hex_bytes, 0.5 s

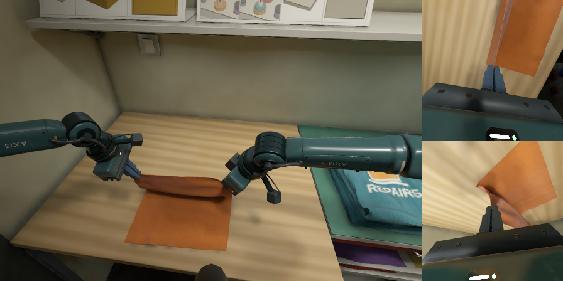R 49 467 366, -33 90 30, -62 3 -78, 2. L -218 457 394, 27 94 22, -8 25 -96, 2. Base. Head 0 40. Camera 1393, 0 64 77, 100 0 0

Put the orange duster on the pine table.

95A9878CD8F97A46FAFFF7A8A388E48FC7E4836FBC800800800800800
